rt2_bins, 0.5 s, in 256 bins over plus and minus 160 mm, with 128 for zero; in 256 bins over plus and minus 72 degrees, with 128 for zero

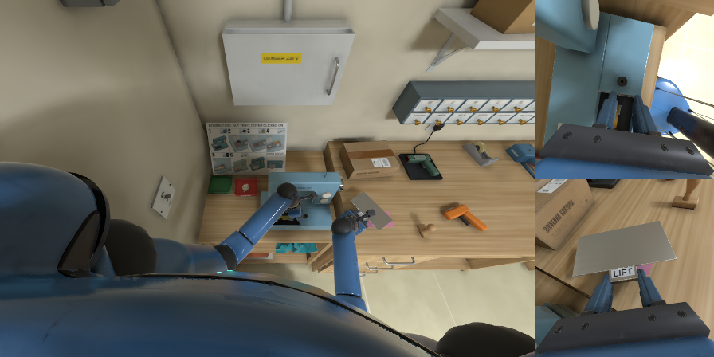R 506 -302 922, 56 -52 -65, -68 -73 0, 44. L 458 -38 915, 9 -32 -94, -97 -26 0, 29. Base. Head 15 57. Camera 98 18 1744, 52 14 -84, 25 -97 0

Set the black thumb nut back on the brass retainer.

0 128 128 128 128 128 128 164 140 106 124 156 135 129 177 128 128 128 128 128
